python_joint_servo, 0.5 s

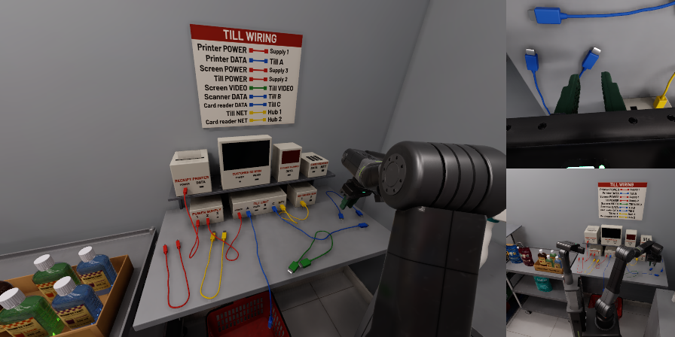R joints -44 34 64 9 69 -35, 514 388 993, 6 26 -96, -97 25 0, 27. Torso joints 350. Base. Head 60 24. Camera -122 81 1426, 46 79 -41, 86 -51 0
arm.servo_j([-0.759, 0.585, 1.119, 0.158, 1.210, -0.602])
arm.gripper.move(0.027)
torso.move(0.350)
base.move(0.000, 0.000, 0.000)
head.move(1.041, 0.419)

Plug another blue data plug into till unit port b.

arm.servo_j([-0.832, 0.557, 1.201, -0.014, 1.124, 0.037])
head.move(1.038, 0.420)
